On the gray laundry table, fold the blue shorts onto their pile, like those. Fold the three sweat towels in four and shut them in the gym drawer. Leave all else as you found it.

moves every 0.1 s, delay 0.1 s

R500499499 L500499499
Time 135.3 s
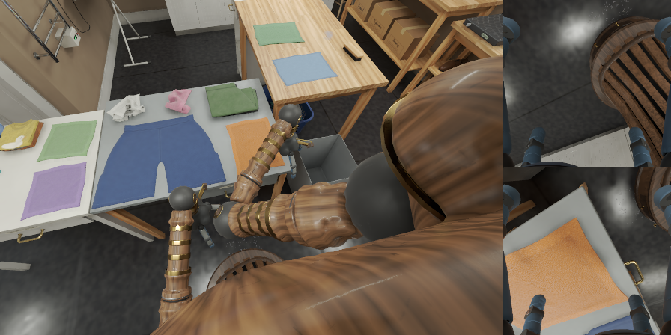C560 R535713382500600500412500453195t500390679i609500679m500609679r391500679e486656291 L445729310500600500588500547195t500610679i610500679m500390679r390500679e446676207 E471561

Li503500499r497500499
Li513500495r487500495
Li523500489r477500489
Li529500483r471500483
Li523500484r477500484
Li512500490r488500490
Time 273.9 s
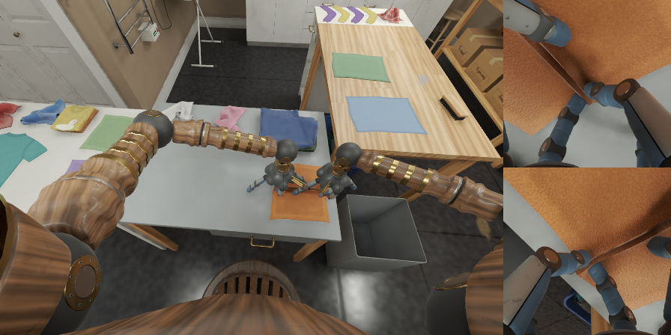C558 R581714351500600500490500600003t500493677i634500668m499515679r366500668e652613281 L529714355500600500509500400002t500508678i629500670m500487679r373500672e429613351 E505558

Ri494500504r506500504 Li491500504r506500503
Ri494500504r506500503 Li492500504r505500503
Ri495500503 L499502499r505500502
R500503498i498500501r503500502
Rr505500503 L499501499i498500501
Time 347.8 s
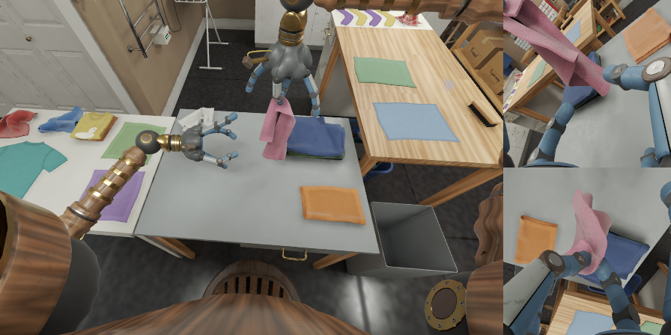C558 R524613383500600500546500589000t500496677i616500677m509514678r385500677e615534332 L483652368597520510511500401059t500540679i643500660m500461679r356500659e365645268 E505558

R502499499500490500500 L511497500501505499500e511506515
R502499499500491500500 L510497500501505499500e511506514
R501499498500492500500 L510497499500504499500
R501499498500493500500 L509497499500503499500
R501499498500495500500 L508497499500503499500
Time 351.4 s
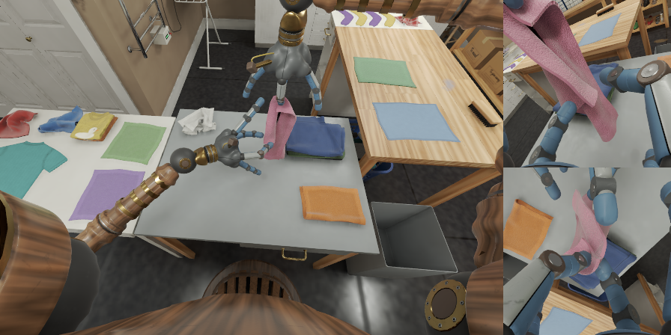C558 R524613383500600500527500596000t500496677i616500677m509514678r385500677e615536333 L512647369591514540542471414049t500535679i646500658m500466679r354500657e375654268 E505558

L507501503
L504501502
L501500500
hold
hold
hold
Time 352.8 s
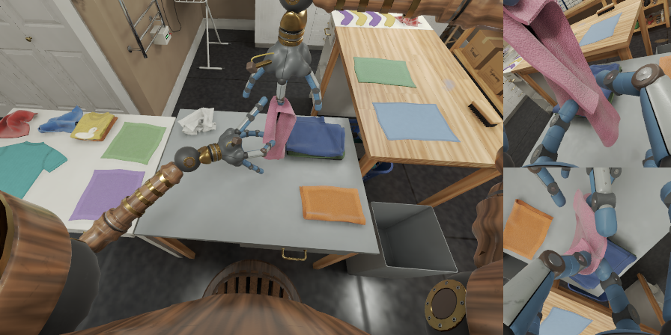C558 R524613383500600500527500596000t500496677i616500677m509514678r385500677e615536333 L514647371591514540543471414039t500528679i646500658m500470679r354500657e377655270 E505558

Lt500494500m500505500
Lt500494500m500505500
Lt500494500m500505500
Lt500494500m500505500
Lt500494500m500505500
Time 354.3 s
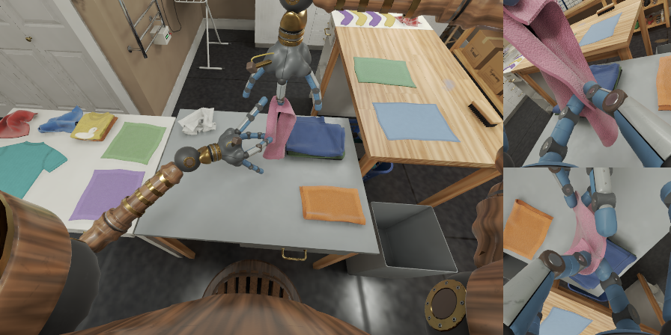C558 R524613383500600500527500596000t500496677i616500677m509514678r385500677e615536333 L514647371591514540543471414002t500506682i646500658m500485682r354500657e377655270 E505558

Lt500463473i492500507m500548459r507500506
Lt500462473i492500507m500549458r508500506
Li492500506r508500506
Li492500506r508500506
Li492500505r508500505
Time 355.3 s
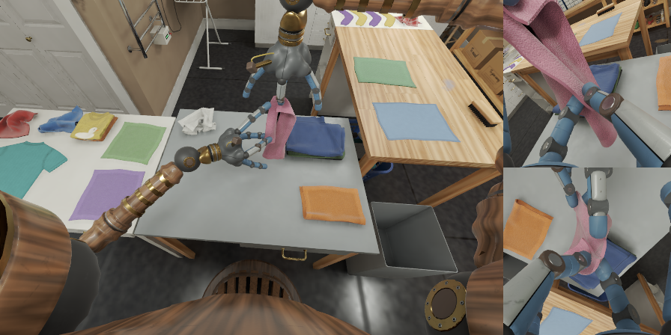C558 R524613383500600500527500596000t500496677i616500677m509514678r385500677e615536333 L514647371591514540543471414000t500504681i626500673m500485681r376500673e377655270 E505558

R501499499500499501500 Li497500501r503500501
R500499501498496503500 L500499500r504500501
R500499502495493504500e499509503 L499499502i499500500
R500500502494491504500 L499500502i497500501
R499500503495491504500 L499500502i496500502
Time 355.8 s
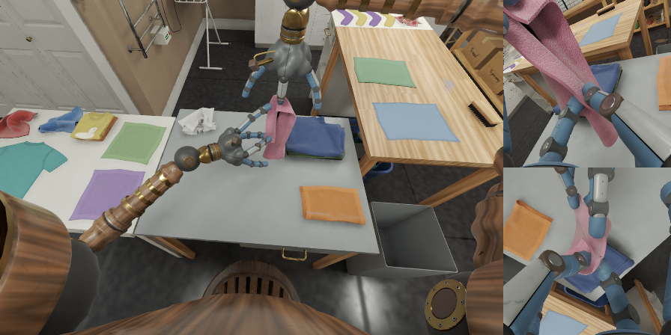C558 R524613384496600495519506598000t500496677i616500677m509514678r385500677e615539333 L513647372591514540543471414000t500504681i620500675m500485681r384500677e377654271 E505558

R499499503496490504500 L499499502
R499499502496489504500 L499499502i497500501
R500500503497489504500 L499499502
R499500503497489504500 L499499503
R499500503497489505500 L499500503
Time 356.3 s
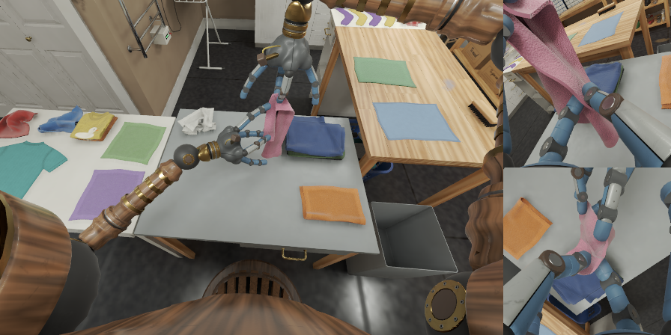C558 R523613385491599487500514599000t500495677i616500677m508514678r385500677e615544335 L512647373591514540542471414000t500504681i615500677m500485681r385500677e376654271 E505558

R499500503498488505500e496509504 L499500503
R499500503499488504500 L498500503
R499499503500488504500 L498500503
R499500503501487504500 L498500504
R499500504501487504500 L498499504
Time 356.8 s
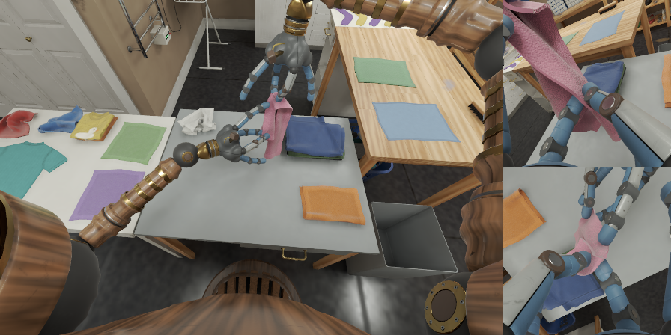C558 R522614388486597480477516596000t500495677i616500677m508514678r385500677e613550337 L511648376591514540542471414000t500504681i615500677m500485681r385500677e376653273 E505558

R499500504501487504500 L497499504
R499500504502487503500 L494499504
R498500503503487503500e495504503 L492499504501501502500
R498500503504487503500 L492498505502502504500
R498500503504486503500 L492498506503502505500
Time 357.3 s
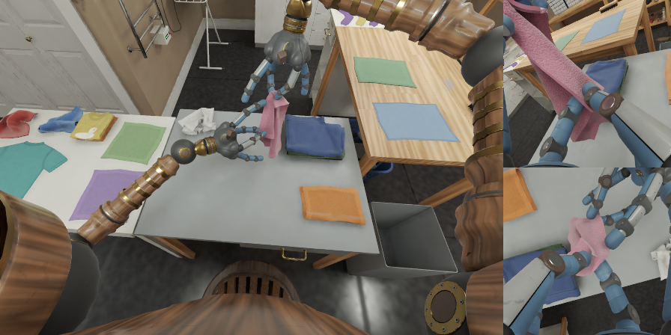C558 R521614390485597480452511587000t500495677i616500677m508514678r385500677e612553338 L509648378591515540542472414000t500504681i615500677m500485681r385500677e375652274 E505558

R498501503504486502500 L491498506504503506500
R498501504505487502500 L491497506505503507500
R498500504506487502500e496499502 L490496506505503508500
R499500503506487501500 L489496506505504509500e487481520
R499500503506487500500 L489496507505504509500e487479520
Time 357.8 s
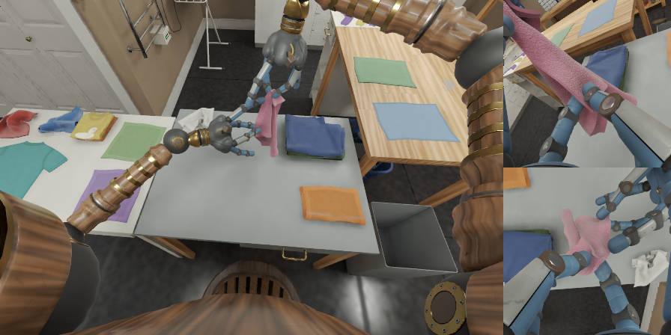C558 R519615394486598485429501571000t500495678i616500677m507514678r385500677e611554339 L503647383590524536540485409000t500504681i615500677m500485681r385500677e368643283 E505558

R498501503507487500500 L489496507505504509500e489479519
R498501503507488500500 L488495508505504509500e489480518
R499501503507488499500 L488494508506504510500e490479519
R499501504508488498500 L489494508506504510500e490478519
R498501503508488498500 L489493508506505510500
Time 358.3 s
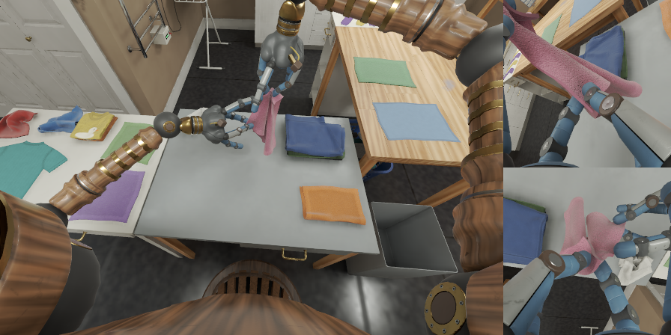C558 R518616396489599493416494553000t500495678i616500677m507514678r385500677e610554339 L496645387588535532534500406000t500504681i615500677m499485681r385500677e362634290 E505558

R498501503507489498500 L488492508506505511500
R499501503508489497500 L488492509506504511500
R499501503508489496500 L488492509506504511500
R499501503508490496500 L489491509507505511500
R498502503508491496500 L490490509507505511500
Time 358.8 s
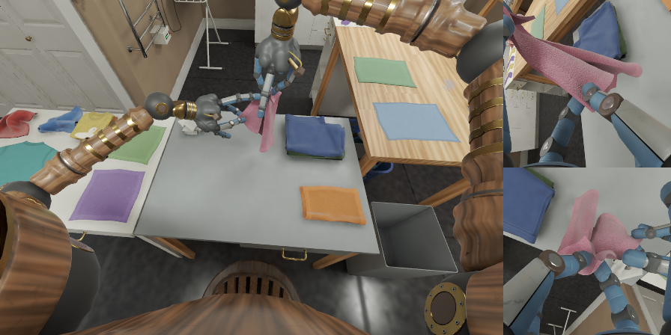C558 R517617400495600507405493530000t500495678i616500677m506514678r385500677e609552339 L489642393581550529523518404000t500504681i615500677m499485681r385500677e356617301 E505558

R498502503507492495500 L490490509506505511500
R498502503506493495500 L490489509506505512500e496469520
R499501503505495497500 L491490509507505512500e497469519
R500502503 L492490509507505511500e500472518
R500502503501499500500 L493489509506505511500
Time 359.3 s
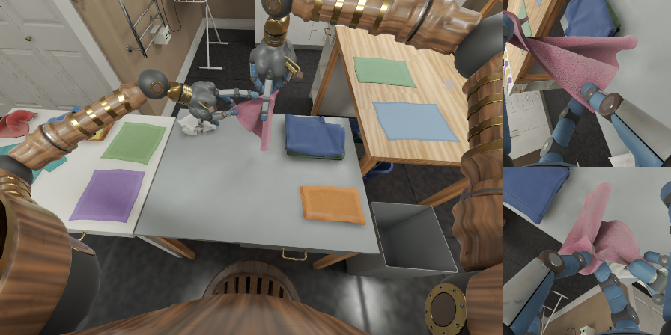C558 R516618402501599517402498518000t500495678i616500677m506514678r385500677e607550340 L483638398573562529509533406000t500504681i615500677m498485681r385500677e354605308 E505558

R499502504 L493489509507505512500
R499502504 L494490509507504512500
R499502503 L494490508506504511500
R499502503 L495489508506505511500
R499502503 L496490507506505511500
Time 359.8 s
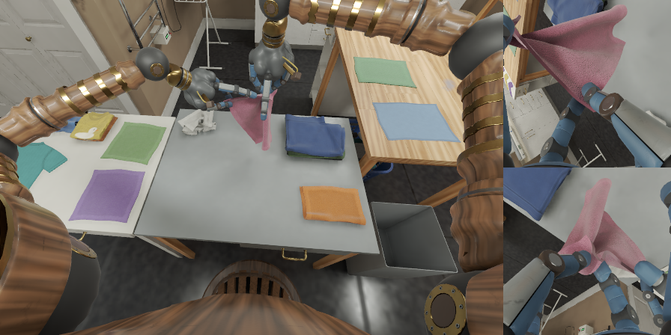C558 R515620405501598518402498517000t500495678i616500677m506514678r385500677e605551340 L478633404561573531493544411000t500504681i615500677m498485681r385500677e355590316 E505558

R499502503 L497491507506504510500e506476514
R500502503 L498492507506504510500e506477513
R500501503 L497492507506504510500e506479512
R500502502 L498492506506504510500
R500502502 L498493506506504510500
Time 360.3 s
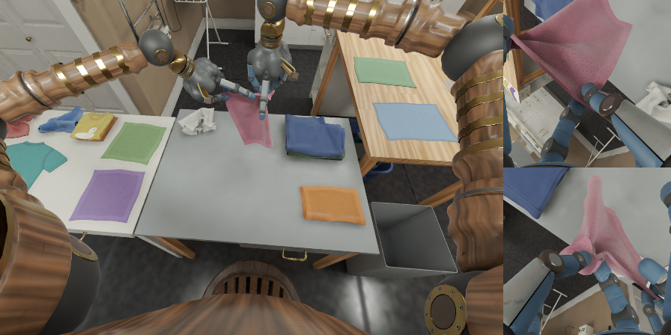C558 R514622408501598518402498517000t500495678i616500677m506515678r385500677e603553341 L476629408549580535475551418000t500504681i615500677m497485681r385500677e357577322 E505558

R500501503 L498493506505504509500
R500501502e495500502 L499494505505504509500
R500502502e493500503 L499494505505503509500
R501502502 L499494504505503508500
R501502501 L499495504504503507500
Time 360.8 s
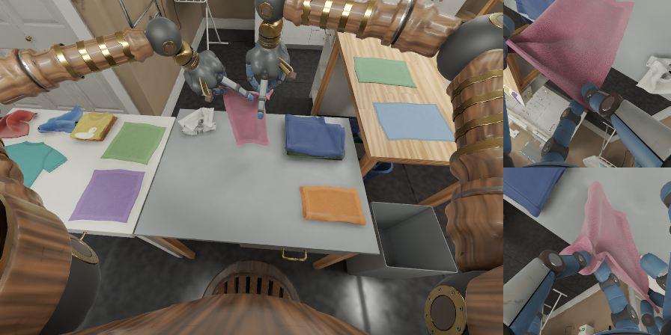C558 R513623410501598518402498517000t500495678i616500677m506515678r385500677e602553342 L474626412538584540460553425000t500503681i615500677m496485681r385500677e360568327 E505558

R501502501 L499496504504502507500
R501502501 L499497503504502506500
hold
L499499499
L499499499
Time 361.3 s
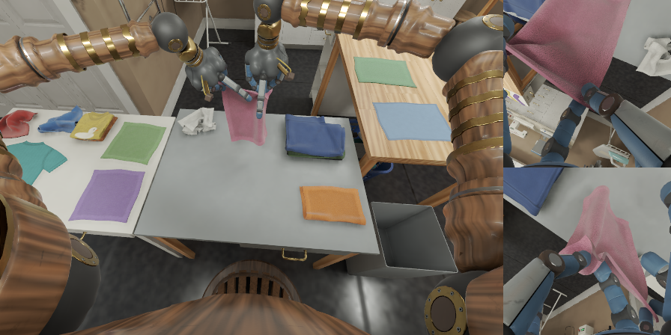C558 R512624411501598518402497517000t500495678i616500677m506515678r385500677e600554343 L474625415531585543451553431000t500503681i615500677m496485681r385500677e363563329 E505558

R503499499
hold
hold
hold
hold
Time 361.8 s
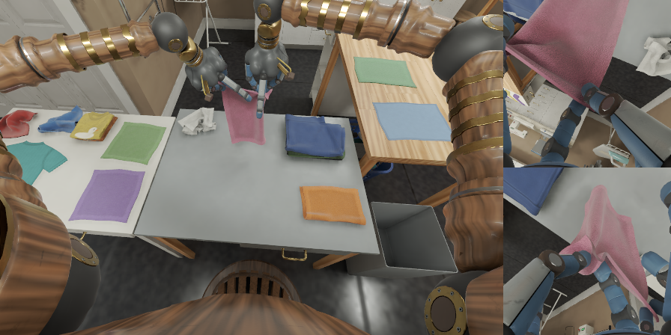C558 R512624411501598518402497517000t500495678i616500677m506515678r385500677e600554343 L474625415531585544451553431000t500503681i615500677m496485681r385500677e363563329 E505558

hold
hold
hold
hold
hold
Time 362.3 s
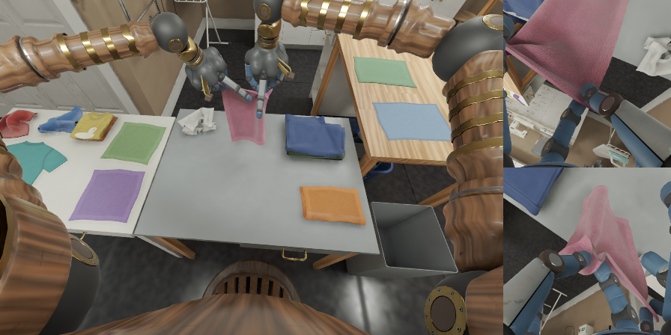C558 R512624411501598518402497517000t500495678i616500677m506515678r385500677e600554343 L474625415531585544451553431000t500503681i615500677m496485681r385500677e363563329 E505558

hold
hold
hold
hold
hold
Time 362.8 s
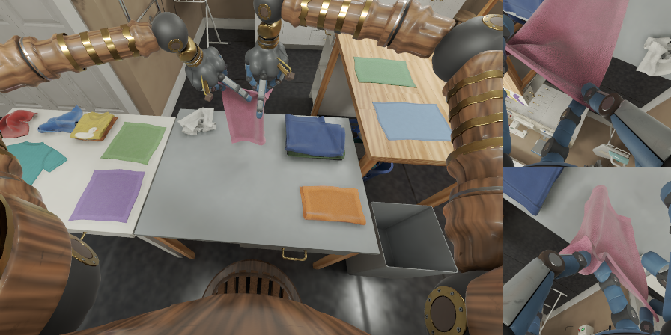C558 R512624411501598518402497517000t500495678i616500677m506515678r385500677e600554343 L474625415531585544451553431000t500503681i615500677m496485681r385500677e363563329 E505558

hold
hold
hold
hold
hold
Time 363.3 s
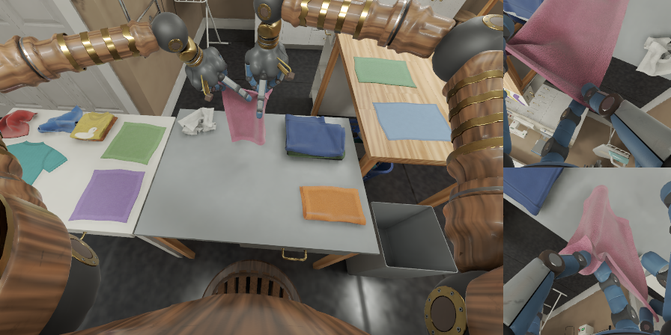C558 R512624411501598518402497517000t500495678i616500677m506515678r385500677e600554343 L474625415531585544451553431000t500503681i615500677m496485681r385500677e363563329 E505558

hold
hold
hold
R504501505501502500500 L500500506
R504502513502503500500 L501501514500499500500e508502508
